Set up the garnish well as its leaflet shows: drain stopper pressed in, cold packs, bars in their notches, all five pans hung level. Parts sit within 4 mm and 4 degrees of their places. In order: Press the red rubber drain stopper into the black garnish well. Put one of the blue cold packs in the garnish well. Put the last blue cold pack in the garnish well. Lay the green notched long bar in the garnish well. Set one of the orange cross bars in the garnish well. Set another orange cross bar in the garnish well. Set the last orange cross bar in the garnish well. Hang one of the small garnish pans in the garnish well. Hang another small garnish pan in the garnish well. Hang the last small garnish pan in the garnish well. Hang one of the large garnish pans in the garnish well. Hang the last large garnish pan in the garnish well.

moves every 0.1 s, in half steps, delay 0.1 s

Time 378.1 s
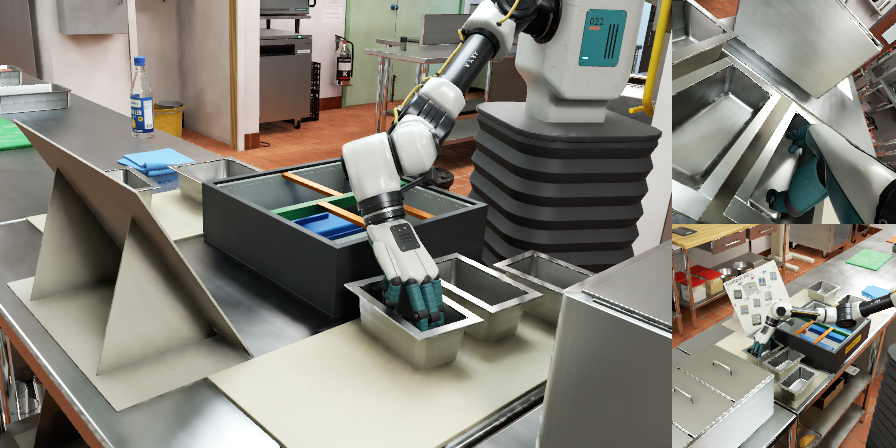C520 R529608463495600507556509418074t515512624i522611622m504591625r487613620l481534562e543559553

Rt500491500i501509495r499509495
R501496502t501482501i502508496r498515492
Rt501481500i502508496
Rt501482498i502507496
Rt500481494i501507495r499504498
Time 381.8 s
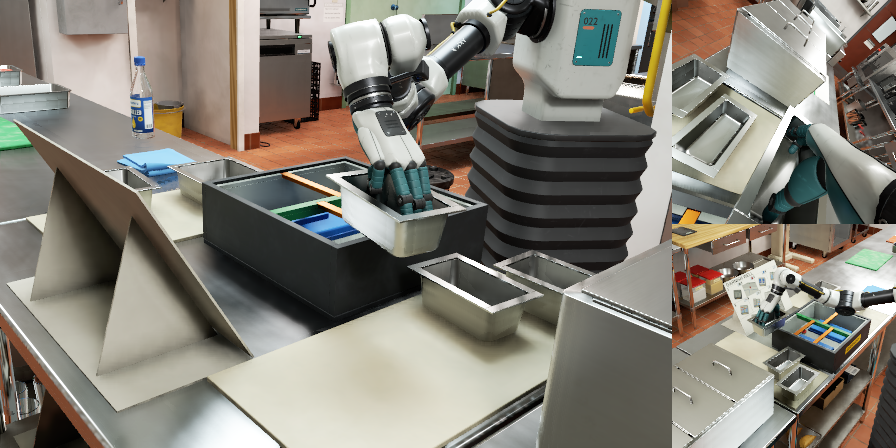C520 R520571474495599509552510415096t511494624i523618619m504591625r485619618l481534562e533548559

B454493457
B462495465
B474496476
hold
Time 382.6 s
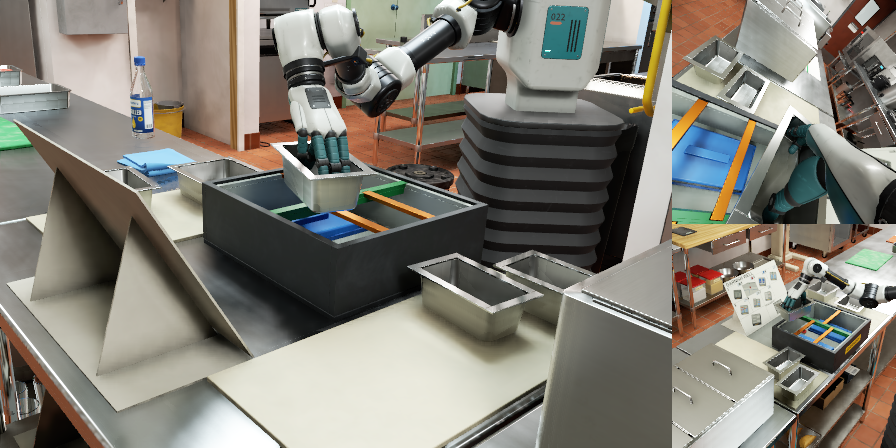C520 R498571508496600509541510409096t511493624i523618619m504591625r485619618l481534562e522548592

hold
hold
hold
hold
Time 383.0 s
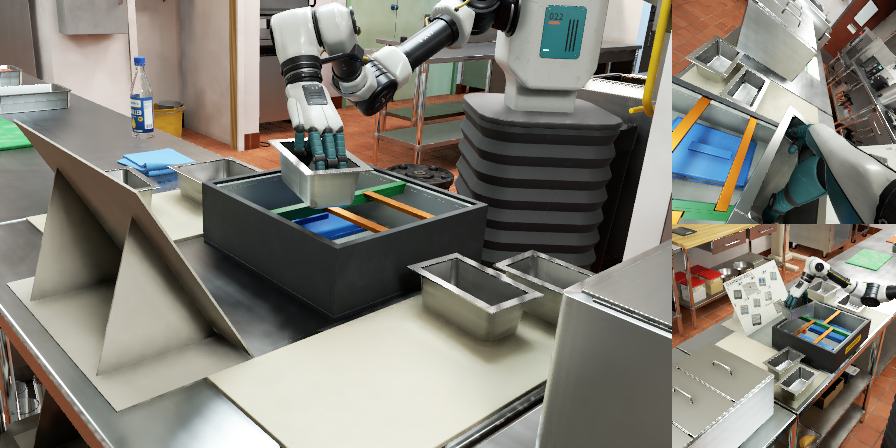C520 R497570511496600508541509409096t511493624i523618619m504591625r485619618l481534562e520548594

hold
hold
R505498504499492498500
R509502503497484499500
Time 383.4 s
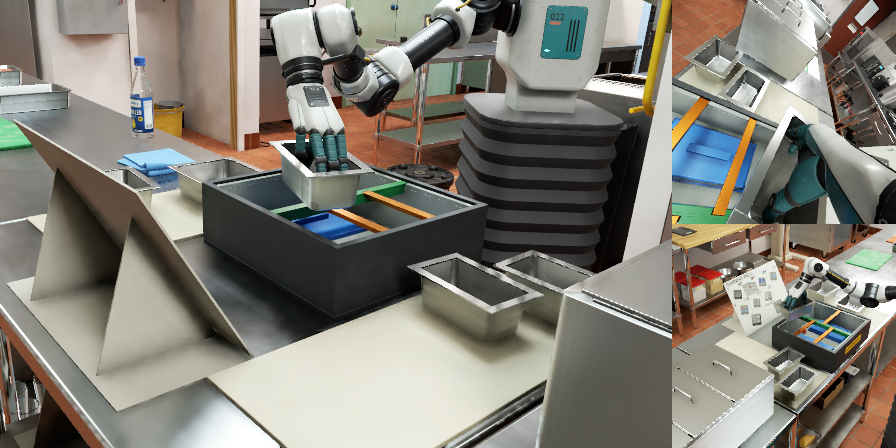C520 R498570510496600508541509409096t511493624i523618619m504591625r485619618l481534562e521548593

R514508500496476498500
R518516498498470497500
R517534496498468497500
R515554497498472497500
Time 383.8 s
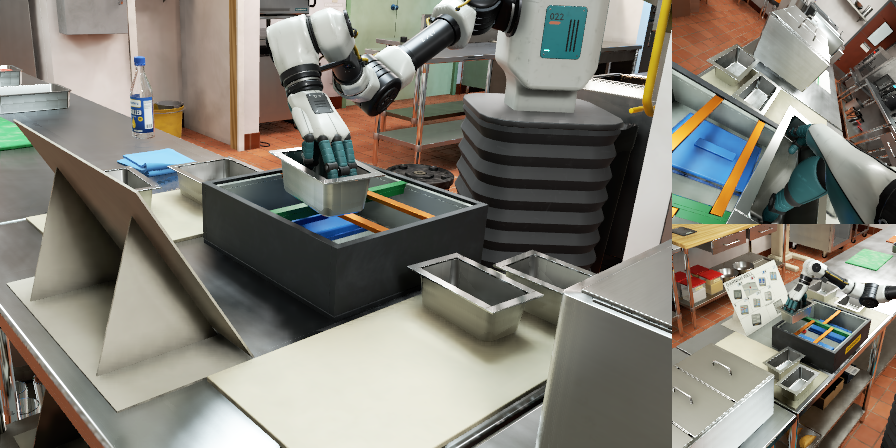C520 R500574509497600506556507418096t511493624i523618619m504591625r485619618l481534562e522547591

R512572499499482498500
R507576503
R502564503498498501500
R502544503
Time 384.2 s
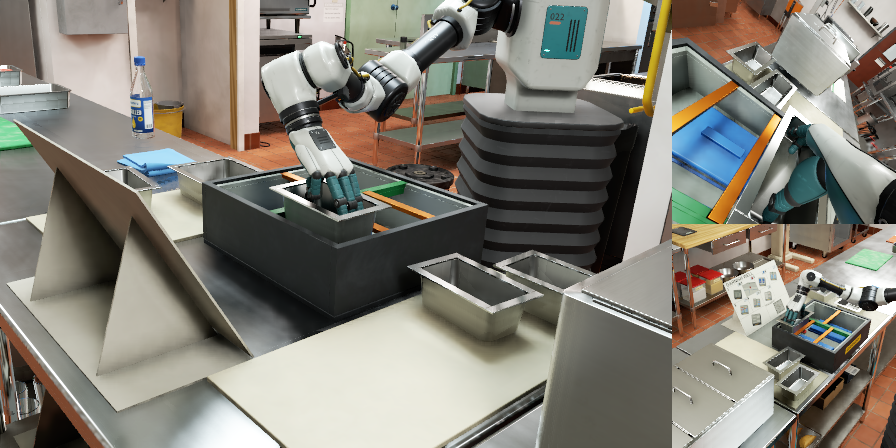C520 R501589509497600505565506424096t511493624i523618619m504591625r485619618l481534562e525550589

R502520503
hold
hold
hold
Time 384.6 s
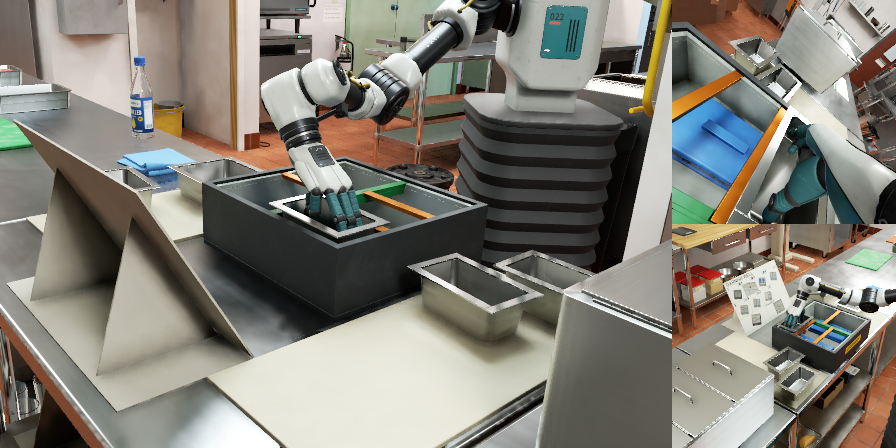C520 R501593509497600505565505424096t511493624i523618619m504591625r485619618l481534562e526551590

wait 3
R504498502
R505502504497498499500
R505504504
R503504505
R502506503
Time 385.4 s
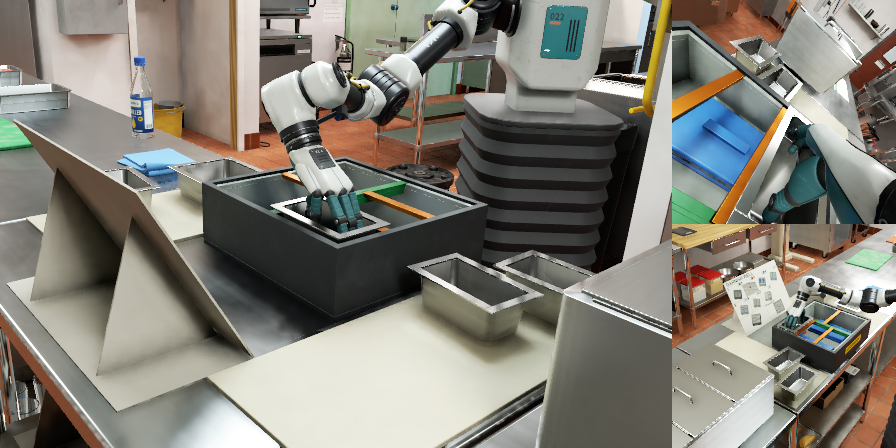C520 R501594509498600504566504425096t511493624i523618619m504591625r485619618l481534562e526552591

R502508503
R503504501
R501498497
R501496497
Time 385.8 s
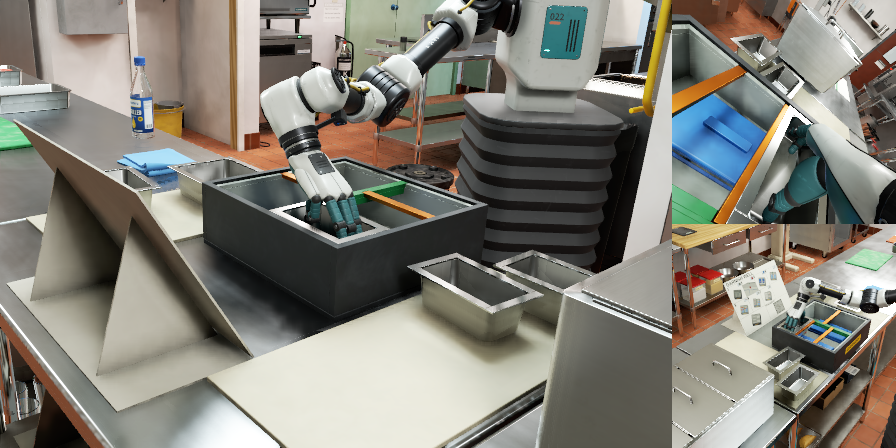C520 R501597509498600504566504425096t511493624i523618619m504591625r485619618l481534562e526552590

hold
R503498501
R502500503
R502500503
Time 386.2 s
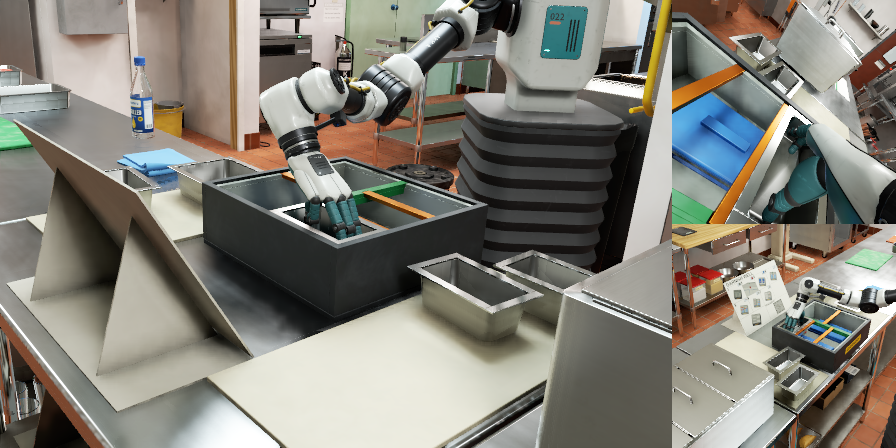C520 R501597508498600503566504425096t512493624i524618619m504591625r486619618l481534562e527552589

hold
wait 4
Rt504504501i497491504r502491503
Rt503504501
Rt502505501
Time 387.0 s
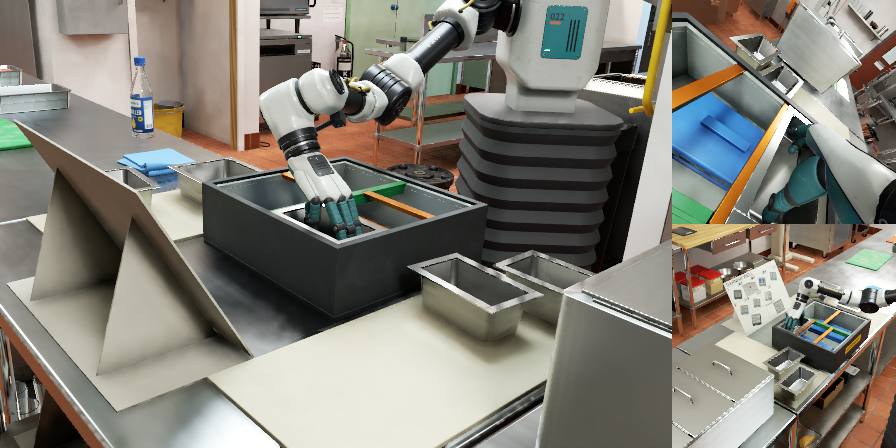C520 R501597508498600503566504425096t512493624i523618619m504591625r486618618l481534562e527552589

Rt499503500
R504496502
hold
Rt499500500
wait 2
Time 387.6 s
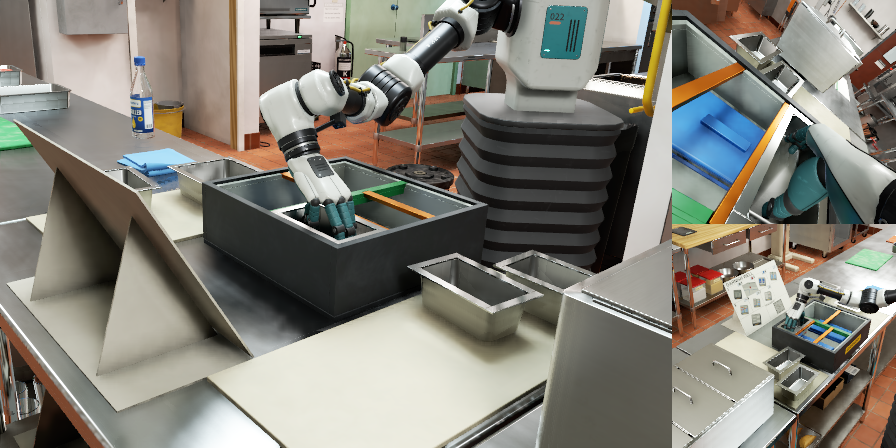C520 R501598508497600504566504425086t513497625i520606624m504591625r487610621l481534562e527552589

Rt502513500i501506498
Rt502514499i501507497
hold
hold
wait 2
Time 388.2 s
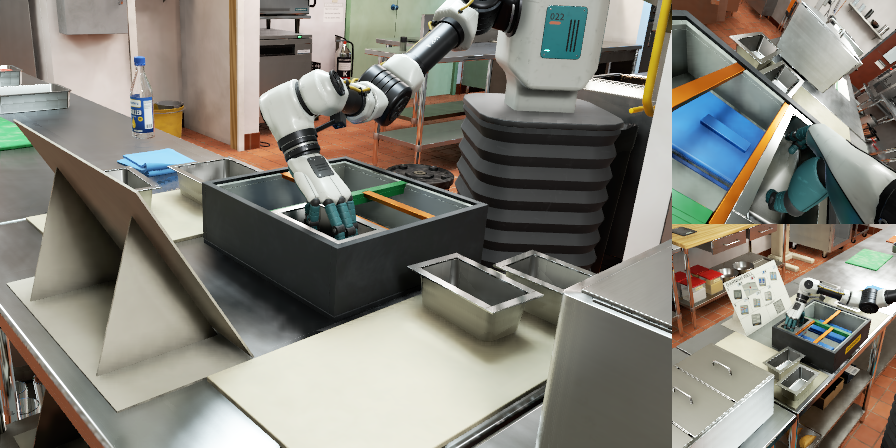C520 R501597508497600504566504425073t515512624i521609623m504591625r487610621l481534562e527552589

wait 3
R502470503
R504442502
R511416498
R522406493
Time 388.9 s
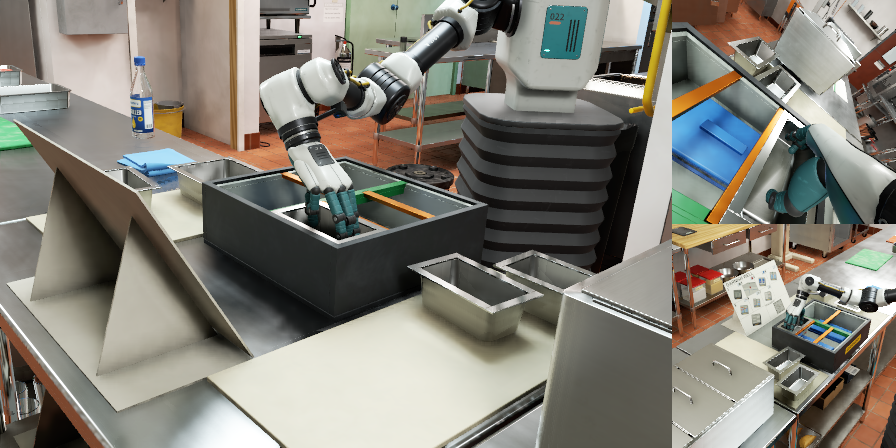C520 R501591508497600503566504425073t515512624i521609623m504591625r487610621l481534562e526551589

R544412480
R568434469501502502500
R589462457
R598482452503502501500
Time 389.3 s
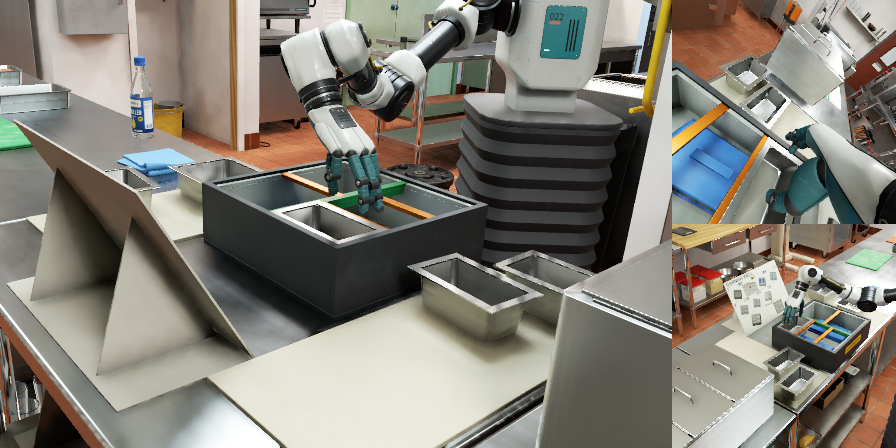C520 R511576503497600504565505424074t515512624i521610623m504591625r487610621l481534562e528549586

R602492451503502501500
R603496453502502503500
R604496454501502502500
R604498457501504502500
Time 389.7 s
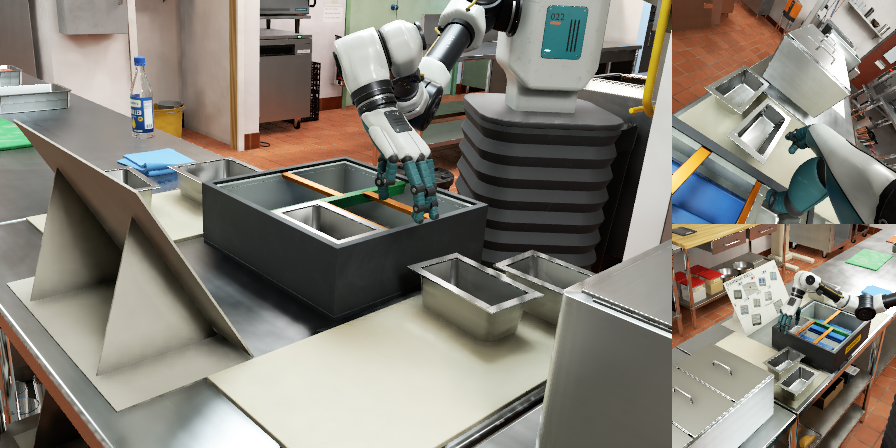C520 R531575493496600506564507424074t515512624i521610623m504591625r487610621l481534562e541551577

R600506459
R594522464501504502500
R575548472
R553566482499502503500
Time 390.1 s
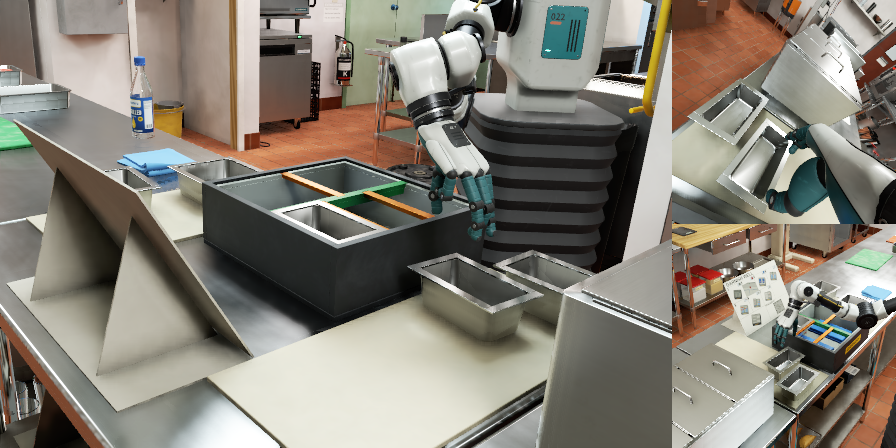C520 R550579484495600507562508422074t515512624i521610623m504591625r487610621l481534562e557552570

R529568493
R512550499
R504528502
hold
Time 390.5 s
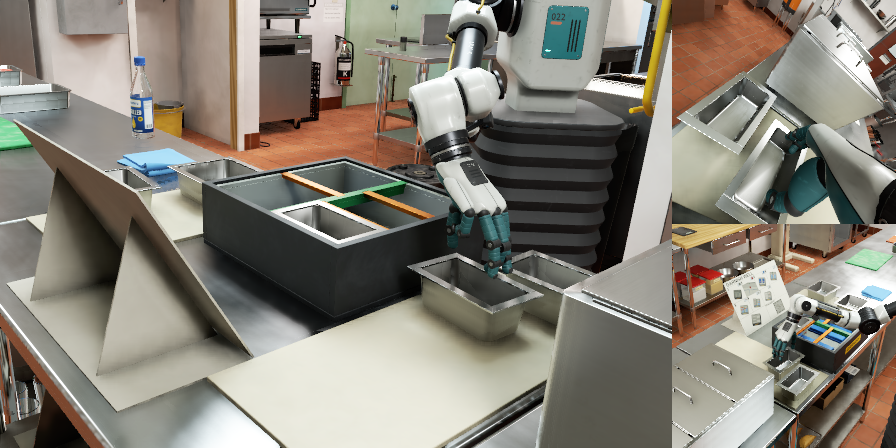C520 R555591482495600507562509422074t515512624i521610622m504591625r487610621l481534562e563556571

hold
hold
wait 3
R501514502
R501532502
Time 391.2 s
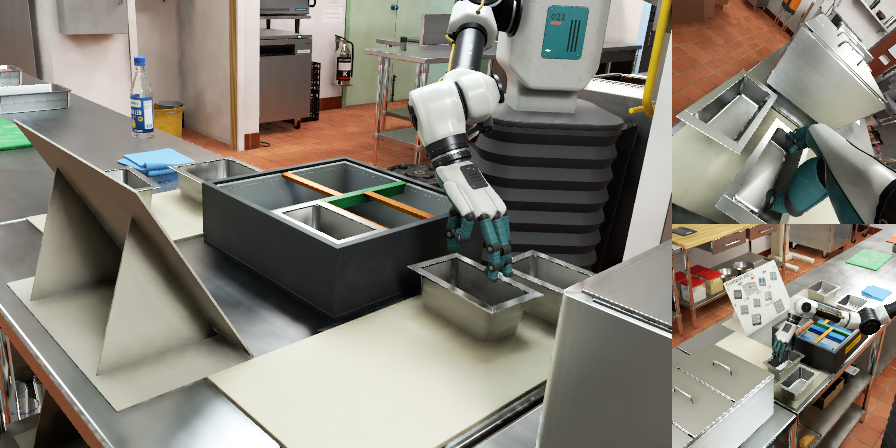C520 R555592482495600507562509422074t515512624i521610622m504591625r487610621l481534562e563556571

R501542502
R503540501500500500500
R503538501
R504538502
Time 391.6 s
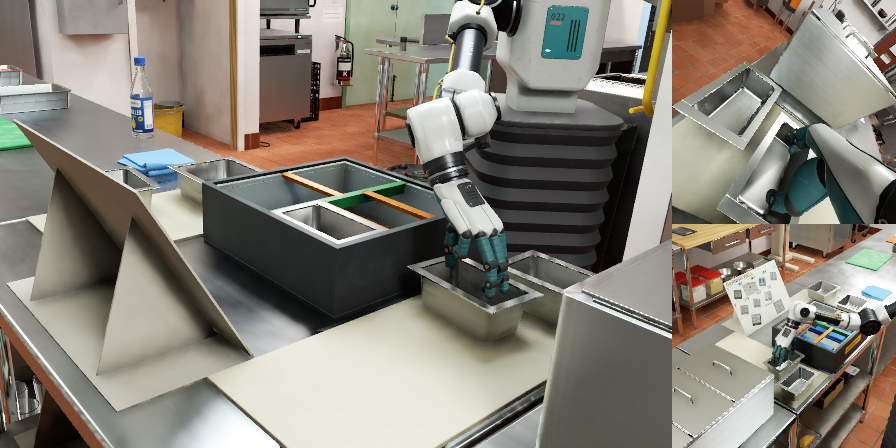C520 R554599482495600507562509422074t515512624i521610622m504591625r487610621l481534562e563557571

R502534503
R502530503
R502516503
R504504502
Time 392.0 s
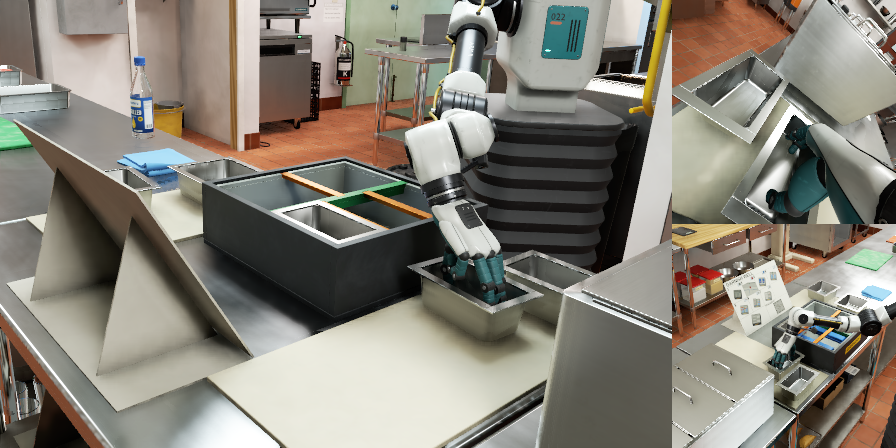C520 R554607482495600507562509422074t515512624i521611622m504591625r487610621l481534562e564558572

hold
hold
hold
Rt500484501i502508496r498516493
R501496502t501482501i503508496r498517492
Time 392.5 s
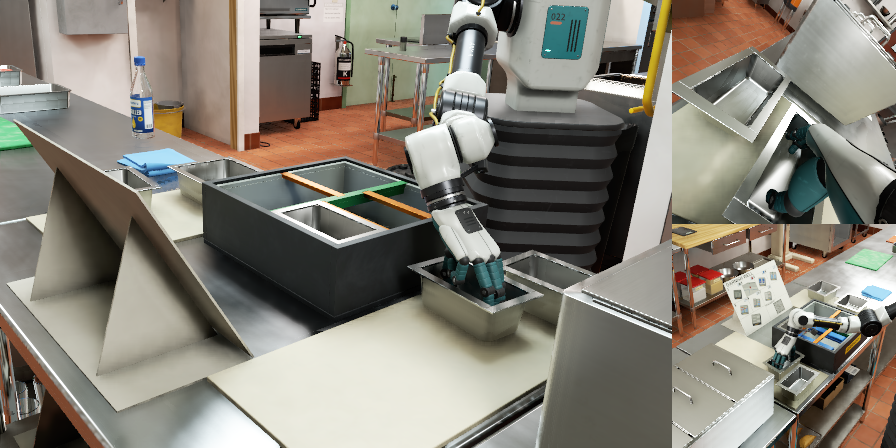C520 R555608482495600507562509422074t515512624i521611622m504591625r487610621l481534562e564558572

Rt501481499
Rt500487497i501507496r499505497
Rt500478492i501507495r498507495
Rt501470487i501507495r497512492
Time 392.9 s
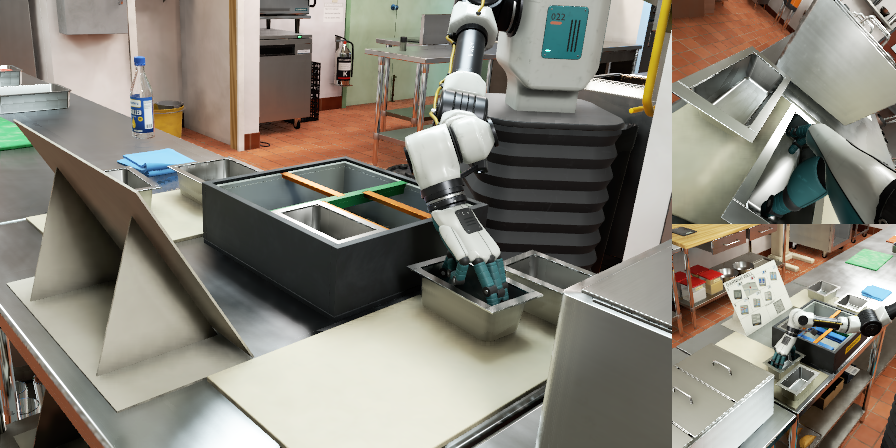C520 R555608482495600507562509422091t515497625i524617619m504591625r486623615l481534562e564558572

Rt503470487i500507495r496516488
Rt508474489i501507495r495517489
Rt508472487i500507495r494517489
Rt507471486r493516489
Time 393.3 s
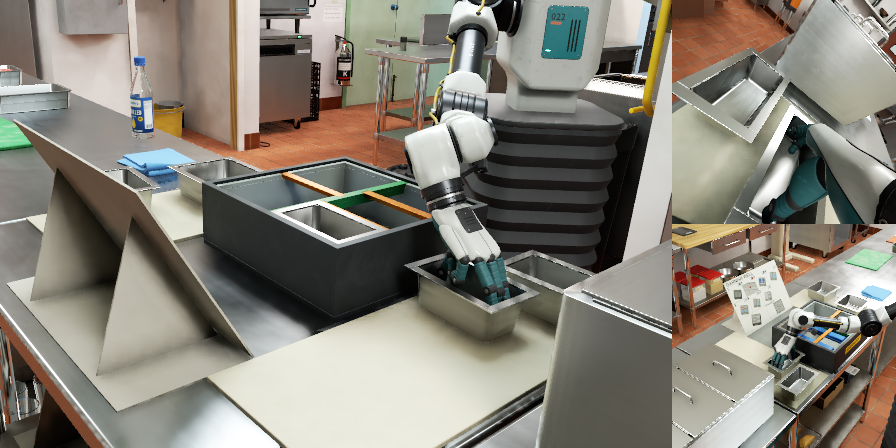C520 R555608482495600506562508422096t512494625i524619618m504591625r486620616l481534562e564558572

hold
hold
Rt502489497i501507495r499511494
Rt504486495i502507495r499516490
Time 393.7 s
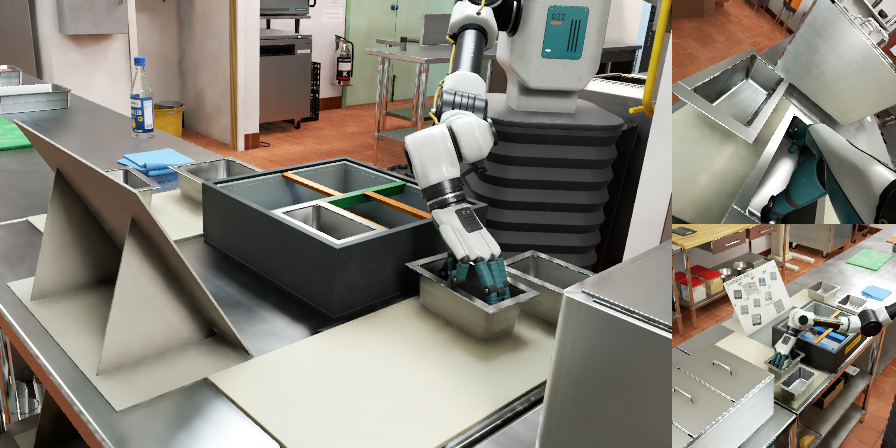C520 R555608482495600506562508422096t514494625i523619618m504591625r486619617l481534562e564558572

Rt506486495r499517489
Rt507483494i502507495r498517488
Rt505479492i501507495r496516488
Rt509477492i500507495r497516488
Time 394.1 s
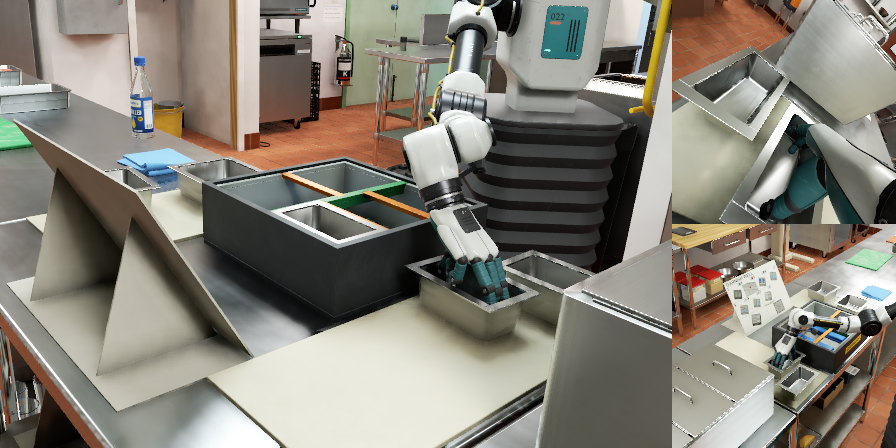C520 R554608482495600506562508422095t517496625i525622616m504591625r487622616l481534562e564558572

Rt503473489i499507495r496516488
Rt502472489
Rt501471488i498507495
Rt501471487
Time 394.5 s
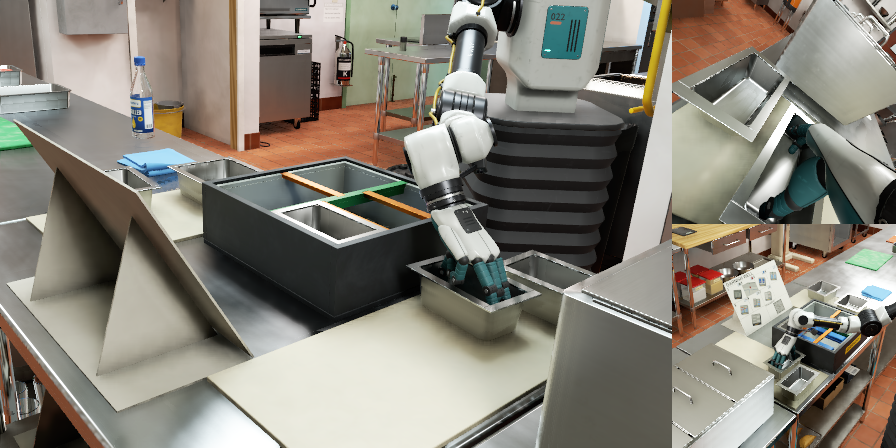C520 R555608482495600507562508422095t516496625i524622616m504591625r486622615l481534562e564558572

Rt505471487
Rt508471487i499507495
hold
hold
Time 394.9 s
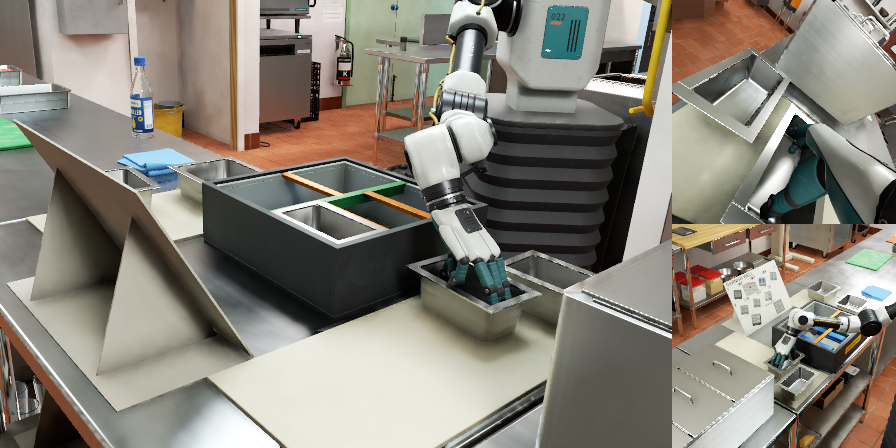C520 R555608482495600507562508422095t516496625i524621617m504591625r486621615l481534562e564558572

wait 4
Rt501491497i501507495r500507497
Rt502484494r501508496
Rt504482494r501509495
Rt505482493i501507495r501512493
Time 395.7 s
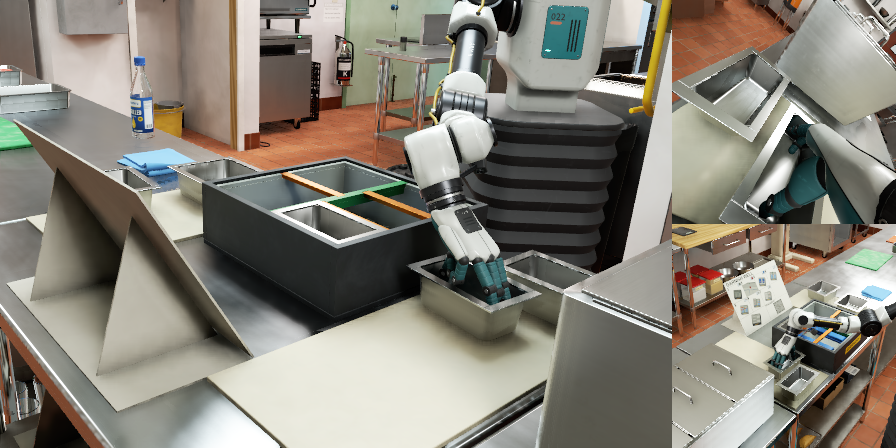C520 R554608482495600506562508422095t517497625i524622616m504591625r487622615l481534562e564558572

Rt503483494i500507495r500514491
Rt502481492i499507495r498516489
hold
R502496503
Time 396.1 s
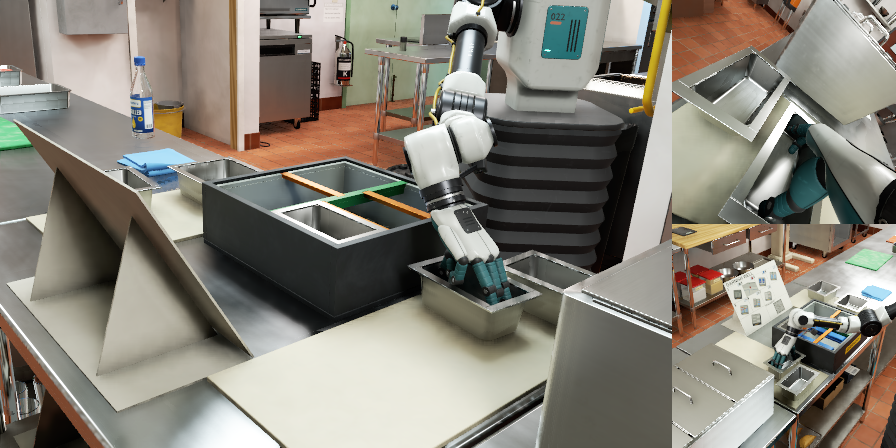C520 R554608482495600507562508422095t518497625i525623615m504591625r488623615l481534562e564558572

hold
hold
R502480503
R502460503
R501426502
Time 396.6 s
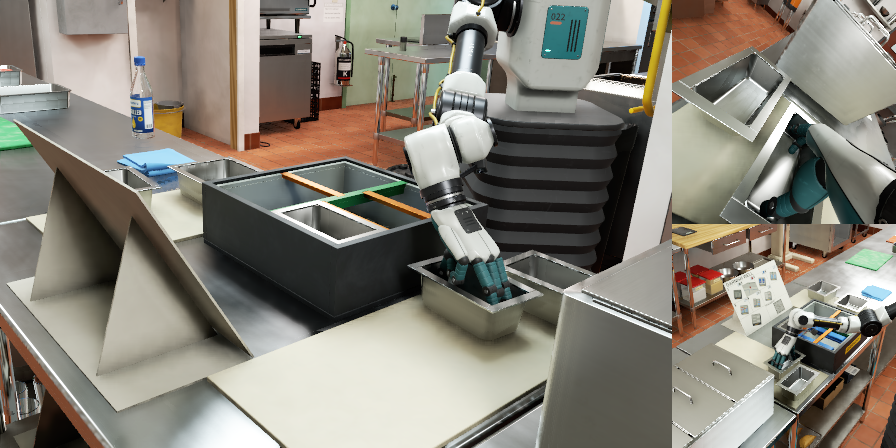C520 R555608482495600507562509422095t517497624i525624615m504591625r488623615l481534562e564558572

R501402502
R501384504
R495380511
R481390529500498500500
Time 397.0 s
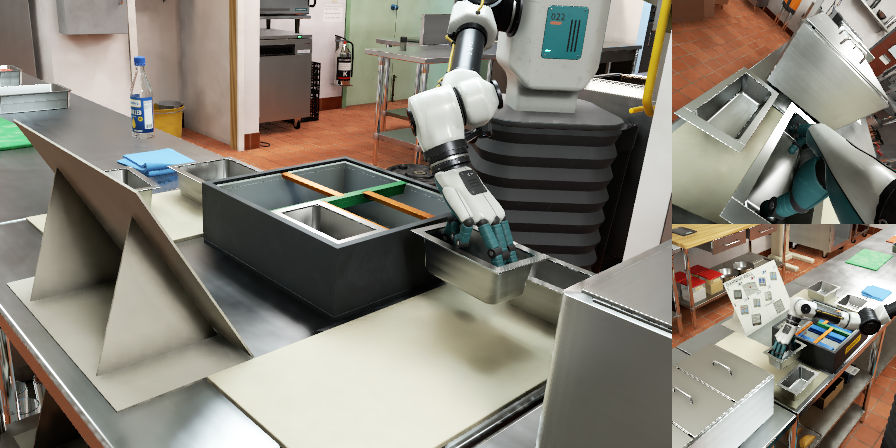C520 R554591482495600506562508422095t517497624i525624615m504591625r488623615l481534562e563556571

R464404550502496499500
R446438574502496499500
R435468589502494499500
R428494598
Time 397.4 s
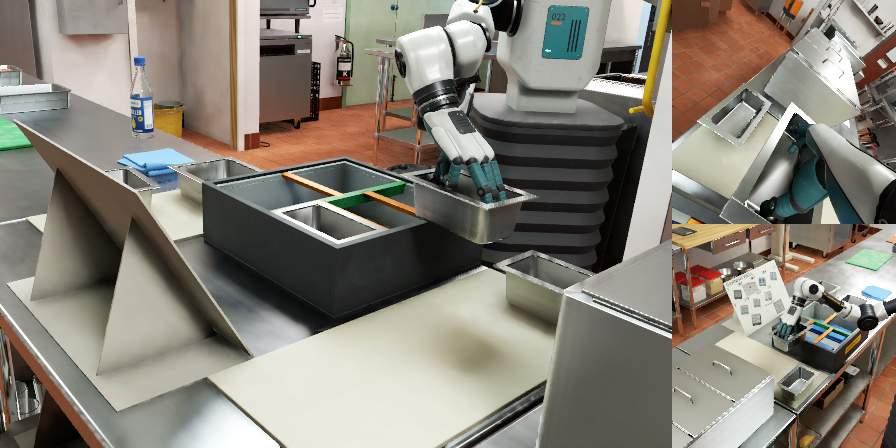C520 R548572491494600506563508423095t517497624i525624615m504591625r488623615l481534562e554556573

R425502600502494499500
R427506599502494499500
R428508598500494500500
R436506588500496500500
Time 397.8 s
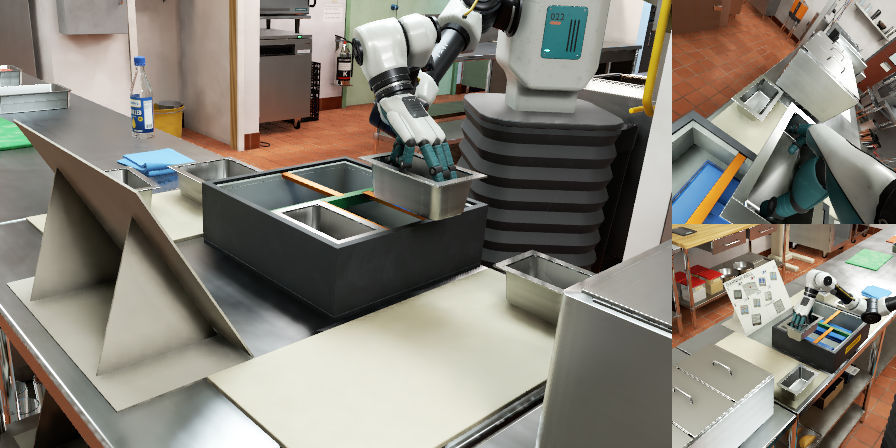C520 R533573510494600506566509426095t517497624i525624615m504591625r488623615l481534562e533560591

R444506578502496499500
R463508556502496499500
R477514534
R493510514
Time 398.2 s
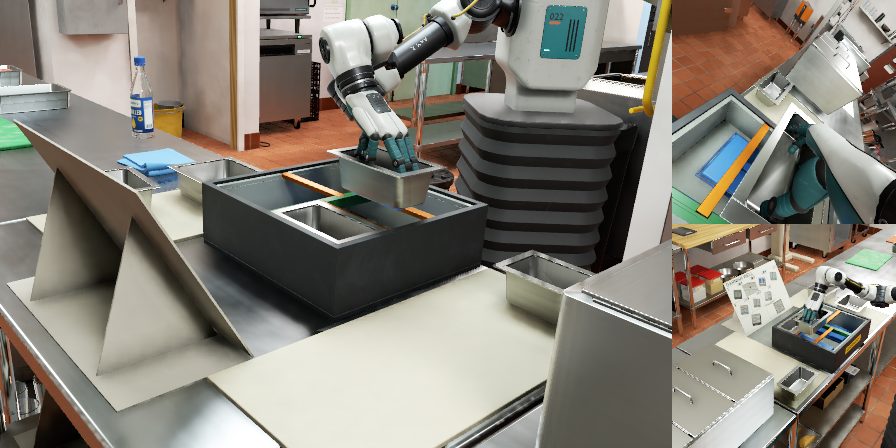C520 R521575525494600506568509428095t517497624i525624615m504591625r488623615l481534562e514553611

hold
hold
hold
hold
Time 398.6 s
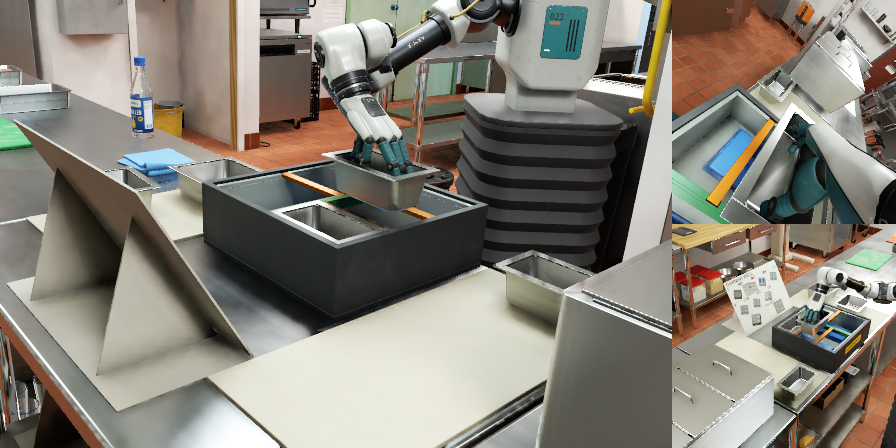C520 R520576527494600507569509428095t517497624i525624615m504591625r488623615l481534562e512551614

R504516502501500497500
R504538502
R504560502
R503564501
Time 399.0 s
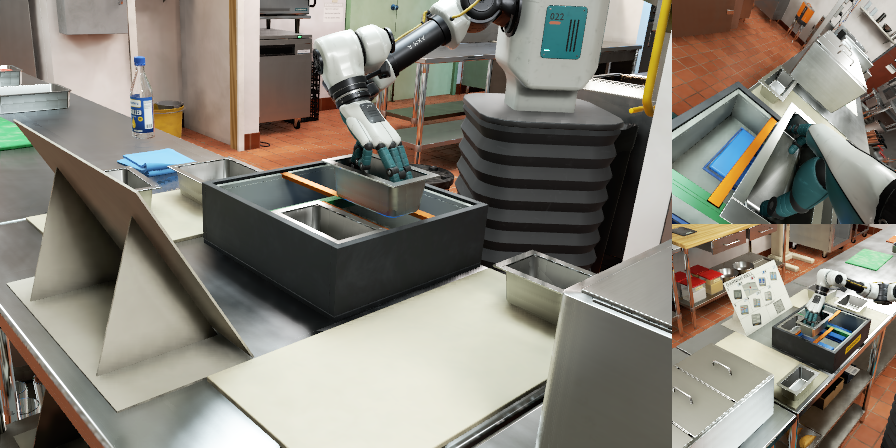C520 R520580527495600507569509428095t517497624i525624615m504591625r488623615l481534562e513553614

R503556501
R503540501
R503520501
hold
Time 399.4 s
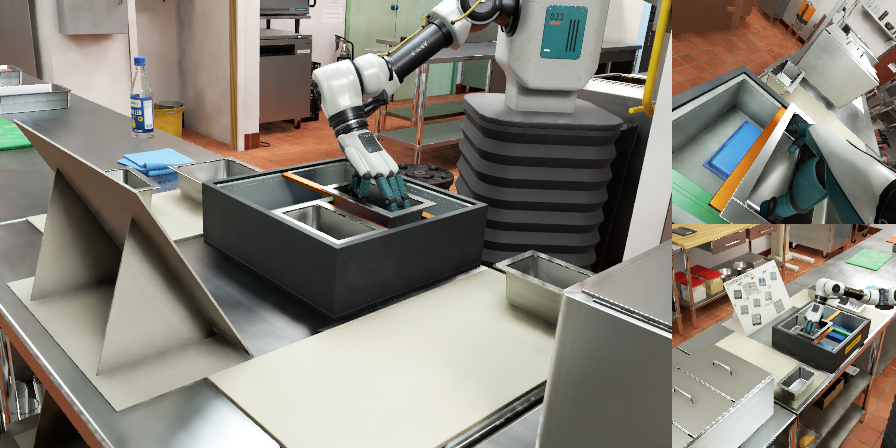C520 R520592527495600507569508428095t517497624i525624615m504591625r488623615l481534562e517558616

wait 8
R503496501
hold
hold
R503498501
R503502501499502498500
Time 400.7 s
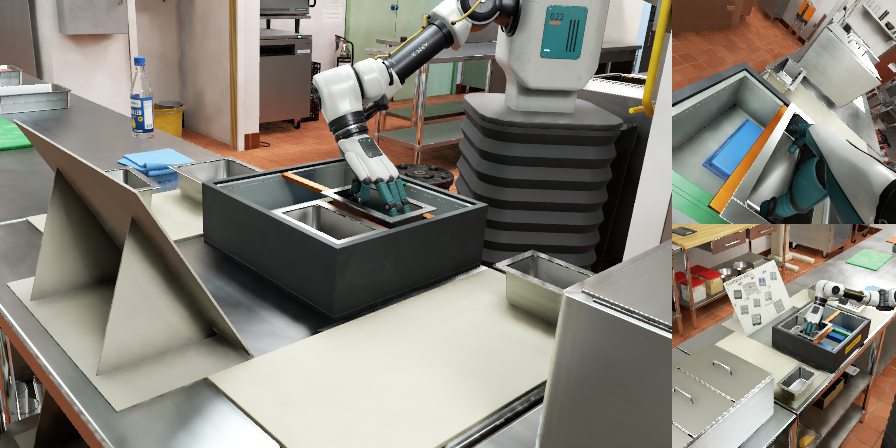C520 R521593526495600507569508428095t517497624i525624615m504591625r488623615l481534562e517559615

R503506501
R501506502498502501500
R501506502
R504506502
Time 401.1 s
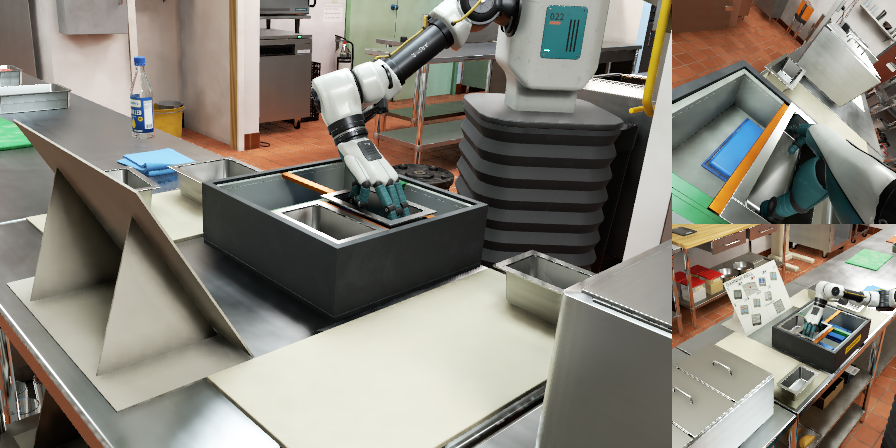C520 R520595526495600506568508427095t517497624i525624615m504591625r488623615l481534562e517560616

R503506501
R501502497
R499498496
R501496497
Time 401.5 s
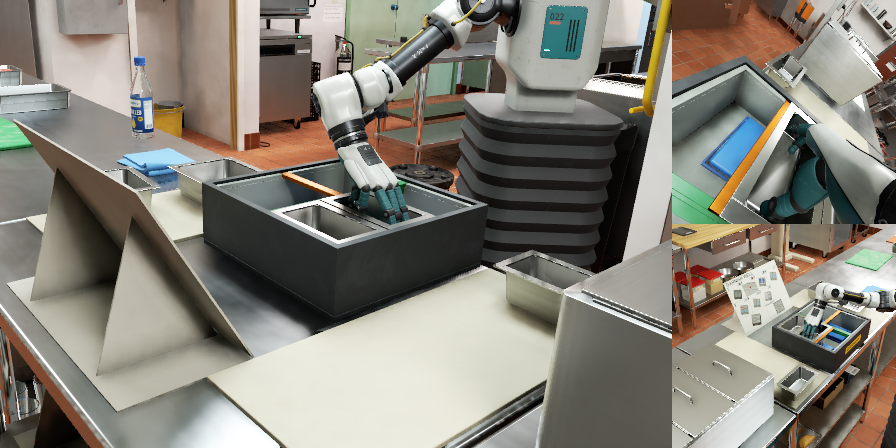C520 R520597526495600506568508427095t517497624i525624615m504591625r488623615l481534562e518560616

R502498499
R503500501
R503500501500500500500
Rt502486498i499507495r497507496
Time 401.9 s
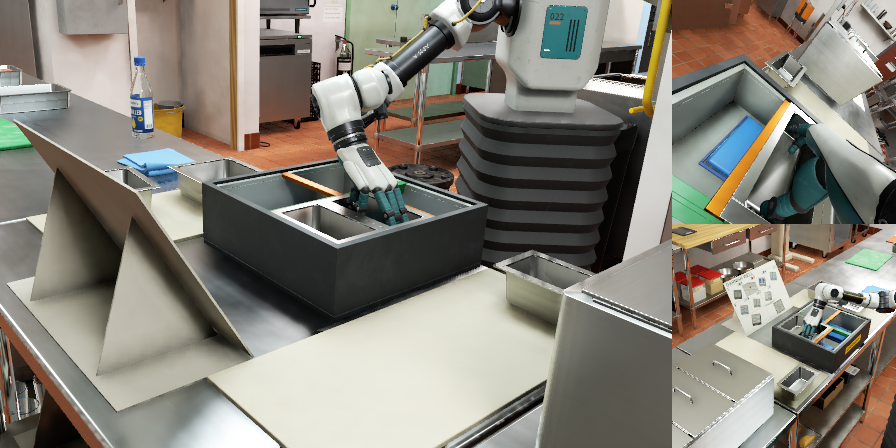C520 R520597526495600506568508427095t517497624i525624615m504591625r488623615l481534562e519561615

Rt502479494r496510493
Rt501476492i498507495r495513490
Rt502475490r494515489
Rt502477490r494516488
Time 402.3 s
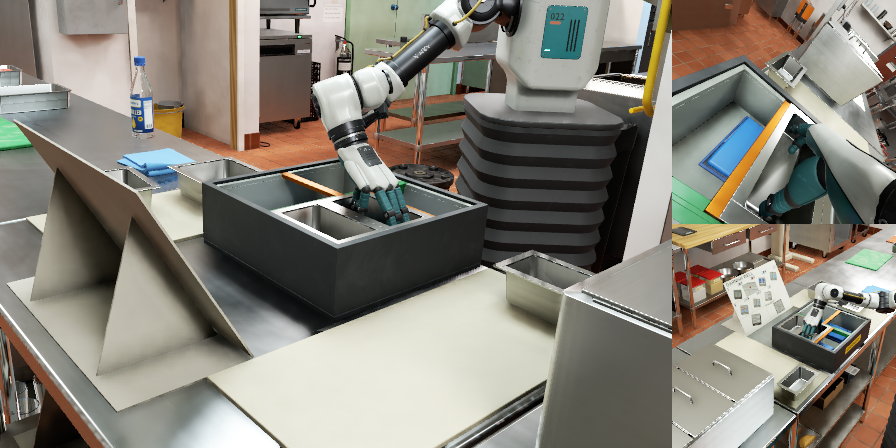C520 R521597525495600506568508427095t517497626i524623616m504591625r486622615l481534562e519561615

Rt502478491i499507495
hold
hold
Rt503498500i499496502r501492504
Rt505508500i498489506r501485507
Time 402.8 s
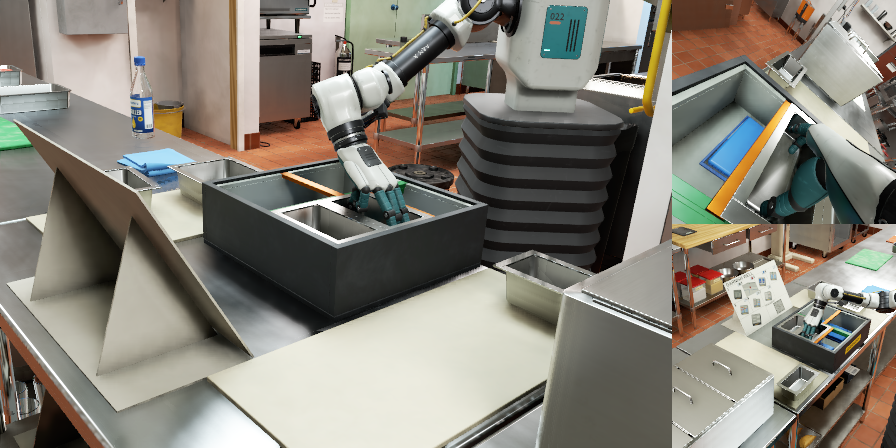C520 R520597526495600506568508427095t517497624i524624615m504591625r486623614l481534562e519561615

Rt505506499
Rt503510498
Rt495511499
Rt494508500
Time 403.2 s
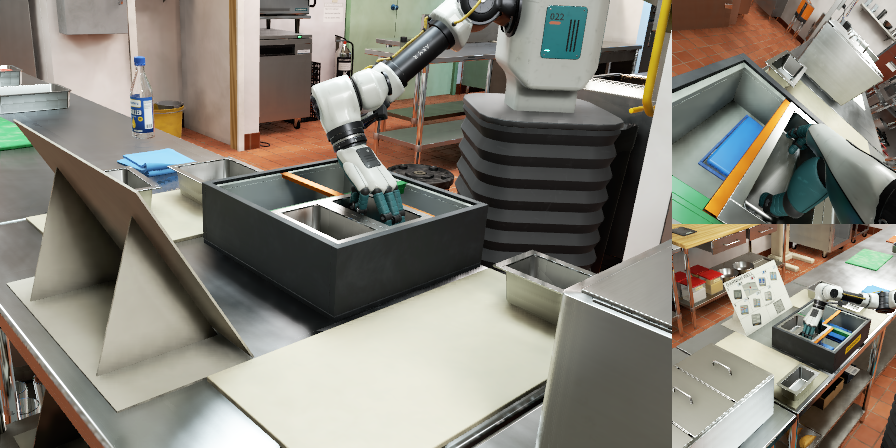C520 R520597525495600506568508427081t522506623i522613621m504591625r487609621l481534562e519561615

Rt494505501
hold
hold
R501472502
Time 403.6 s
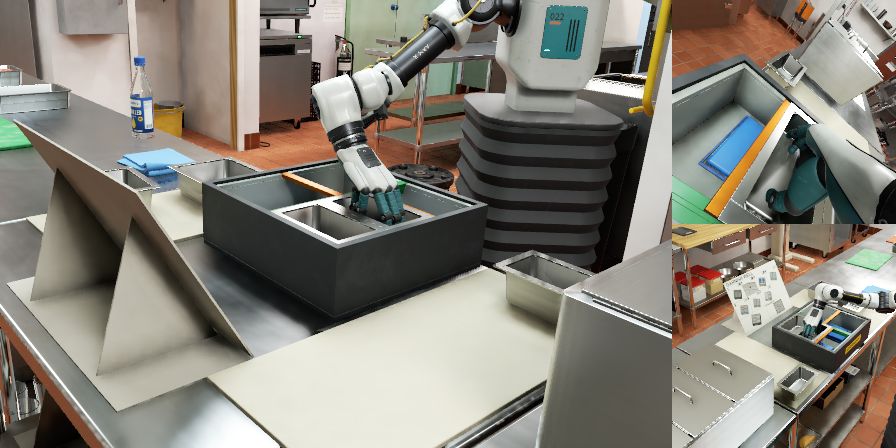C520 R520597525495600506568508427075t515512624i522613621m504591625r487608621l481534562e519561615

R501444502
R503418501
R509410499
R526420488
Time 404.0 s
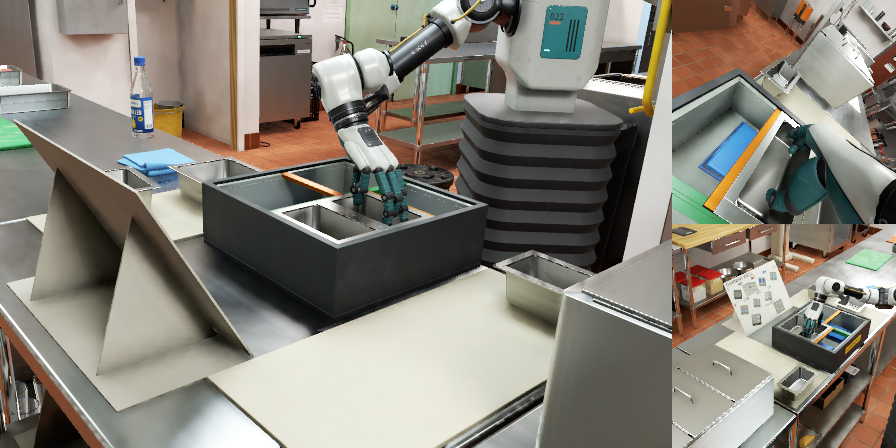C520 R520586525495600506568508427075t515512624i522613621m504591625r487608621l481534562e516557615

R547438476
R570466465
R585486458
R596500453
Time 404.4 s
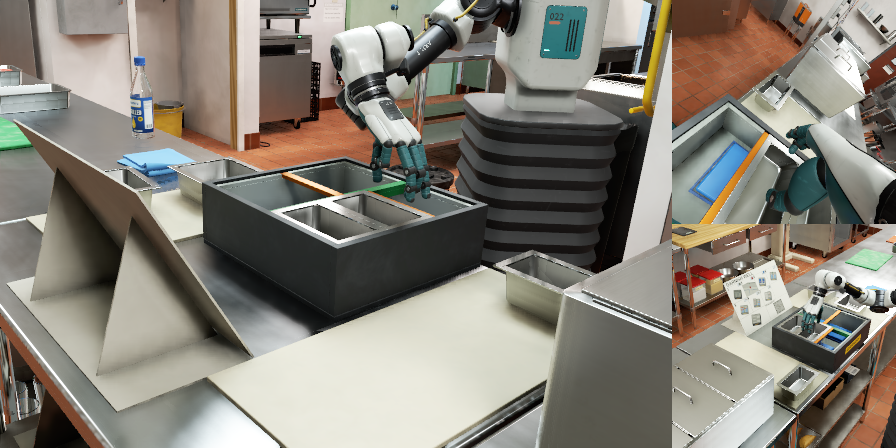C520 R530576520495600506568508427075t515512624i522613621m504591625r487608621l481534562e520558606

R601504449
R603504448501498502500
R603504448
R605504449
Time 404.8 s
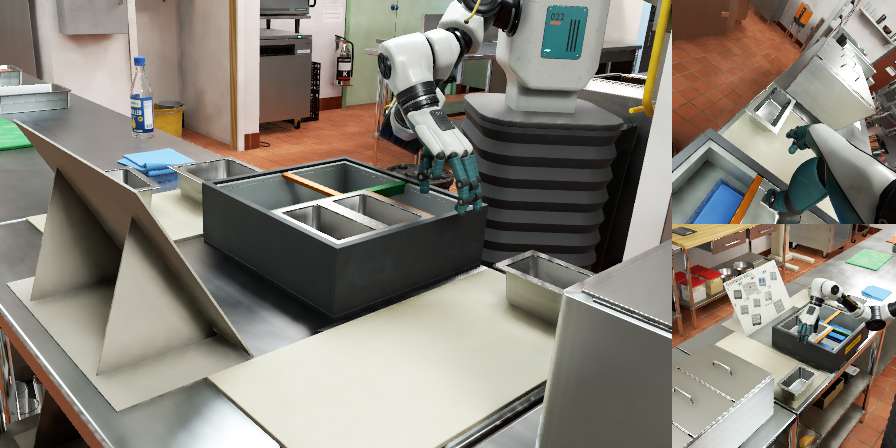C520 R549578510495600507568508428075t515512624i522613621m504591625r487608621l481534562e542567591

R604504450
R602502451
R599502451498500501500
R596506453
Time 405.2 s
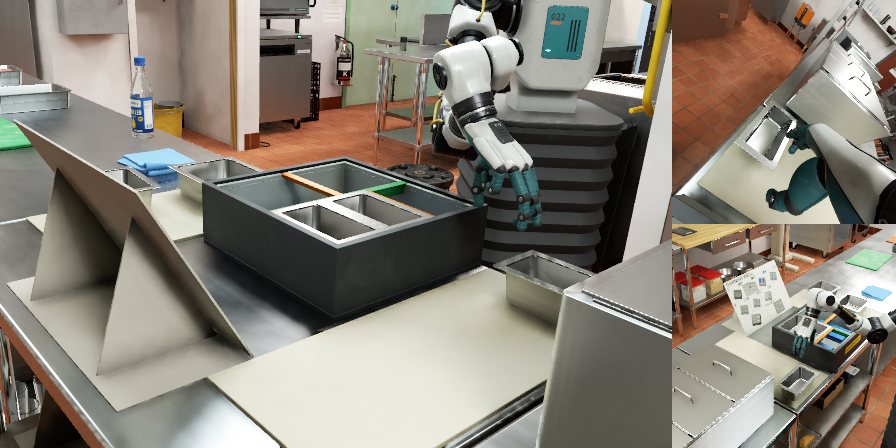C520 R570579499495600507569509428075t515512624i522613621m504591625r487608621l481534562e566568580

R593510455
R577526463
R560544472498500501500
R536552486
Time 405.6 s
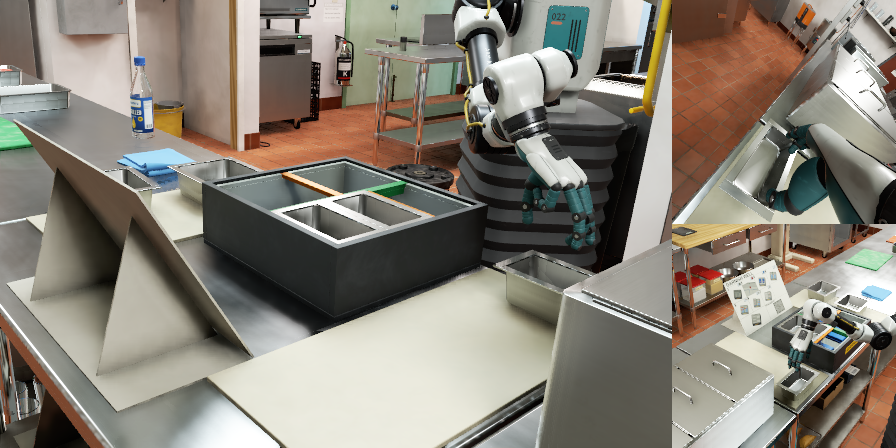C520 R586583491495600507569509428075t515512624i522613621m504591625r487608621l481534562e582564574

R517546496
R506526501
R502510503
hold
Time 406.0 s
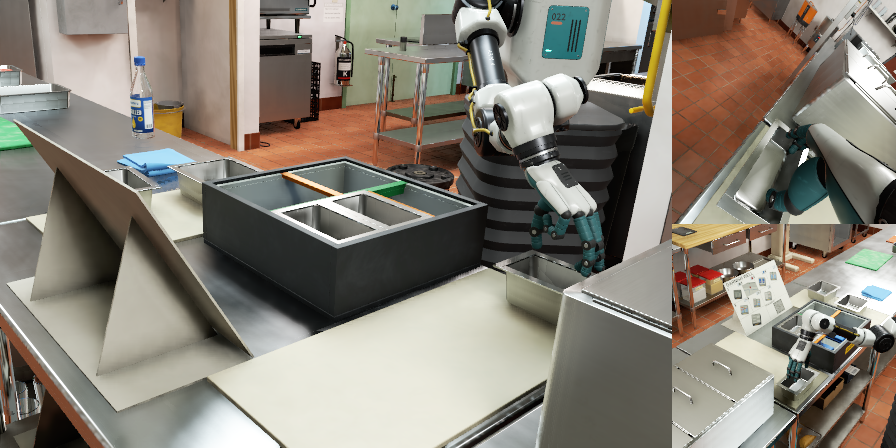C520 R590592489494600507569509428075t515512624i522613621m504591625r487608621l481534562e585565576

hold
hold
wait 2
R501514502
R502530499
